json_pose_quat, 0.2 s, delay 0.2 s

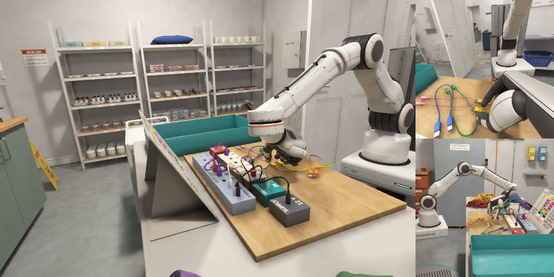R 518 -189 76, -22 -58 -78, -95 30 4, 5, tips 21 47 177, 22 86 178, 9 61 105, -14 57 94, -30 56 84. Base. Camera 1134 312 388, -53 -80 -29, -82 57 -6
{"arm": {"position": [0.518, -0.189, 0.076], "rotation": [0.278, 0.564, -0.757, 0.178], "gripper": 0.005, "thumb": [0.021, 0.047, 0.177], "index": [0.022, 0.086, 0.178], "middle": [0.009, 0.061, 0.105], "ring": [-0.014, 0.057, 0.094], "little": [-0.030, 0.056, 0.084]}, "base": [0.000, 0.000, 0.000]}

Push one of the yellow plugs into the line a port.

{"arm": {"position": [0.518, -0.189, 0.073], "rotation": [0.274, 0.565, -0.758, 0.177], "thumb": [0.022, 0.047, 0.177], "middle": [0.009, 0.061, 0.106], "little": [-0.030, 0.055, 0.084]}}
